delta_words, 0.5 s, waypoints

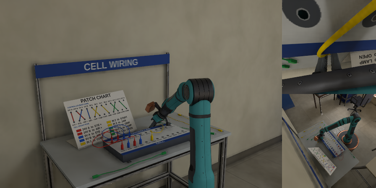R 66 671 1772, -50 78 39, -62 0 -79, 11. Camera 694, 0 24 97, 100 2 0

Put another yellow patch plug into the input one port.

R left 19 up 140 near 52 tipnear 20 cw 19 tipright 14 close 11
